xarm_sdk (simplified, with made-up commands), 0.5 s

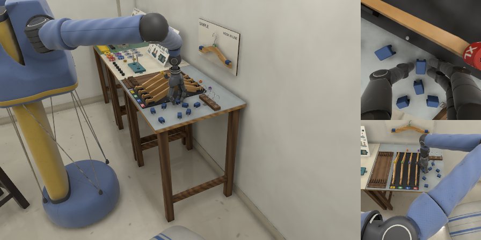R 703 -290 844, 0 0 -100, 90 44 0, 32, tips 0 -28 177, 15 27 178, -15 26 178. Base. Camera 152 -1672 1651, 32 78 -54, 91 -40 -4
arm.set_servo_cartesian([702.5, -290.1, 843.6, -179.8, 0.1, 116.0])
arm.set_gripper_position(176)
arm.move_thumb(0.0, -27.7, 176.6)
arm.move_index(15.2, 26.7, 178.1)
arm.move_middle(-15.2, 26.2, 178.3)
base.move(0.0, 0.0, 0.0)

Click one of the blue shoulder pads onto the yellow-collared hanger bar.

arm.set_servo_cartesian([702.4, -290.5, 843.8, -179.8, 0.1, 116.0])
arm.set_gripper_position(36)
arm.move_thumb(0.0, -19.1, 176.6)
arm.move_index(15.2, 18.4, 178.1)
arm.move_middle(-15.2, 16.9, 178.3)
